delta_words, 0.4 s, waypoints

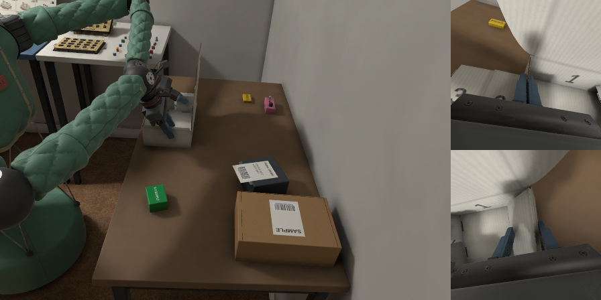R -130 642 941, 42 90 14, 7 12 -99, 48. L -105 649 1159, 86 50 2, 2 0 -100, 2. Base. Camera 704, 5 60 80, 100 -9 0

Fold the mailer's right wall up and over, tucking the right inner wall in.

R left 3 down 37 near 10 tipnear 6 cw 3 close 31 L right 1 down 4 tipright 1 close 2
